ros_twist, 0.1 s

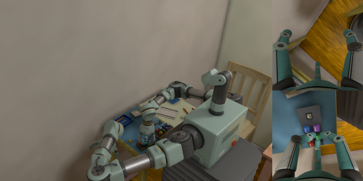R 379 65 41, 0 -1 -100, -71 70 0, 15, tips 0 -14 147, 13 8 146, -14 8 147. L 419 369 105, 30 12 -95, -32 -92 -21, 142, tips 0 82 147, 71 -41 147, -71 -41 147. Base. Camera -406 955 1211, 58 -59 -56, -70 -72 2

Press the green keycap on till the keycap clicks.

right_twist: {linear: {x: -0.006, y: 0.001, z: -0.002}, angular: {x: -0.03, y: -0.17, z: -0.35}}
right_gripper: {position: 0.000}
right_thumb: {thumb_x: 0.000, thumb_y: 0.000, thumb_z: 0.000}
right_index: {index_x: 0.000, index_y: 0.000, index_z: 0.000}
right_middle: {middle_x: 0.000, middle_y: 0.000, middle_z: 0.000}
left_twist: {linear: {x: 0.000, y: 0.000, z: 0.000}, angular: {x: 0.00, y: 0.00, z: 0.00}}
left_gripper: {position: 0.142}
left_thumb: {thumb_x: 0.000, thumb_y: 0.000, thumb_z: 0.000}
left_index: {index_x: 0.000, index_y: 0.000, index_z: 0.000}
left_middle: {middle_x: 0.000, middle_y: 0.000, middle_z: 0.000}
cmd_vel: {linear: {x: 0.000, y: 0.000}, angular: {z: 0.00}}
